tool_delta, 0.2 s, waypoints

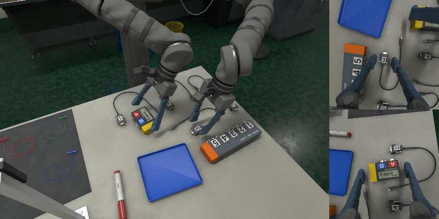R -60 523 398, -41 87 -27, -55 0 83, 120. L 129 524 360, -22 97 -12, -48 0 88, 44. Camera 568, 1 78 63, 100 -2 0

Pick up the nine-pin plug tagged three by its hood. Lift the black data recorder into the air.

R491500515500500500500 L494500517500500500500
